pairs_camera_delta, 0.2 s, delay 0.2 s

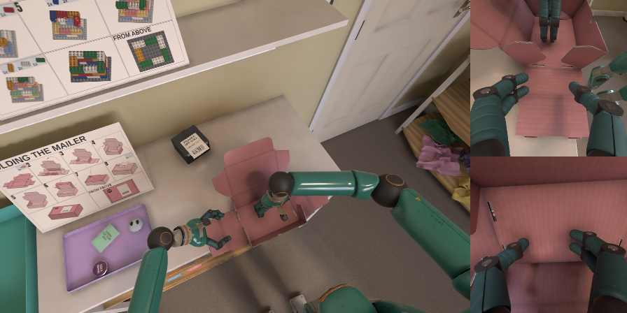R 134 194 890, 1 49 87, -92 34 -18, 64, tips 0 -40 145, 12 40 146, -12 41 146. L -43 250 830, 72 6 69, 38 80 -46, 63, tips 0 41 145, 12 -39 146, -12 -40 146. Base. Camera 891, -1 -49 -87

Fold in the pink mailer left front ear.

R: position x=+4 y=+5 z=+10 rotation rx=-0.2 ry=+0.6 rz=-0.1 grip=-2 thumb thumb_x=+0 thumb_y=+0 thumb_z=+1 index index_x=+0 index_y=-1 index_z=+0 middle middle_x=+0 middle_y=-2 middle_z=+0 | L: position x=+0 y=-1 z=+1 grip=+63 thumb thumb_x=+0 thumb_y=+40 thumb_z=-6 index index_x=+0 index_y=-39 index_z=-5 middle middle_x=+0 middle_y=-39 middle_z=-5 | base forward=+0 left=+0 turn_left=+0.0
